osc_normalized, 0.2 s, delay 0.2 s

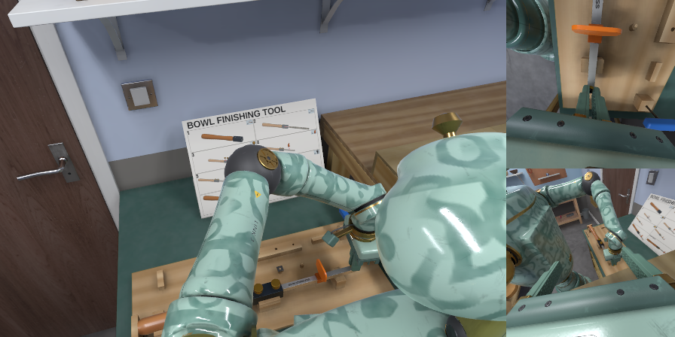R 310 -270 1269, 1 91 -40, 100 1 4, 110. L 415 -67 933, 0 0 -100, 100 7 0, 7. Base. Camera -77 180 1664, 77 -2 -64, -5 -100 -3

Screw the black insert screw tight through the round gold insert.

[0.000, 0.000, 0.000, 0.000, 0.000, 0.000, -1.00, -0.004, 0.002, 0.001, 0.001, 0.001, -0.654, 0.92, 0.000, 0.000, 0.000]
